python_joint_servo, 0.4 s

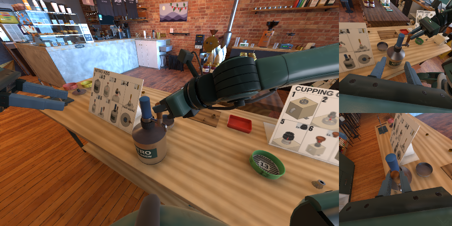R joints 131 45 -109 136 -111 42 66, 401 -24 280, 57 58 -58, 70 -71 -2, 22. L joints 116 85 -90 120 -44 61 -33, 387 219 333, 31 -79 -52, -93 -37 0, 50. Torso joints 380. Base. Head -8 37. Camera 115 -12 472, 79 -11 -60, -14 -99 0
right.servo_j([2.282, 0.793, -1.906, 2.380, -1.944, 0.727, 1.149])
right.gripper.move(0.022)
left.servo_j([2.032, 1.490, -1.568, 2.088, -0.766, 1.063, -0.583])
left.gripper.move(0.050)
torso.move(0.380)
base.move(0.000, 0.000, 0.000)
head.move(-0.138, 0.649)

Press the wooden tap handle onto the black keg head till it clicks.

right.servo_j([2.286, 0.794, -1.907, 2.373, -1.909, 0.718, 1.121])
right.gripper.move(0.050)
left.servo_j([2.033, 1.490, -1.567, 2.088, -0.766, 1.064, -0.582])
